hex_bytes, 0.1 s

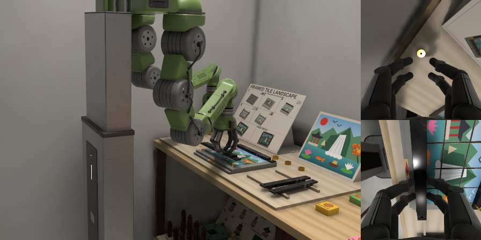R 194 503 1651, 0 100 1, 89 0 46, 21, tips 18 -19 146, 18 18 146, -18 18 146, -18 -18 146. L 171 486 2118, 0 100 0, 91 0 -42, 33, tips 18 25 147, 18 -24 147, -18 -25 147, -18 25 147. Base. Camera 581, 1 22 97, 100 -3 0

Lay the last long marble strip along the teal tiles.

7FF7E680B7FB80880EF42800800800800800800800800800800800800800800800800800800BDE800800800800800800800800800800800800800800800
